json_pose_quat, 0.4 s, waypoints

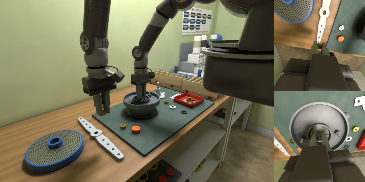R 510 3 963, 0 0 -100, -1 -100 0, 18. L 410 282 1025, 0 0 -100, -1 -100 0, 17. Base. Camera -6 497 1266, 69 -62 -36, -68 -74 -3
{"right": {"position": [0.510, 0.003, 0.963], "rotation": [0.000, 1.000, -0.003, 0.001], "gripper": 0.018}, "left": {"position": [0.410, 0.282, 1.025], "rotation": [0.001, -1.000, 0.005, 0.002], "gripper": 0.017}, "base": [0.000, 0.000, 0.000]}

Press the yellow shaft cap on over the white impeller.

{"right": {"position": [0.511, 0.004, 0.963], "rotation": [0.000, 1.000, -0.004, 0.003], "gripper": 0.035}, "left": {"rotation": [0.004, -1.000, 0.005, 0.001], "gripper": 0.007}, "base": [0.000, -0.001, 0.000]}
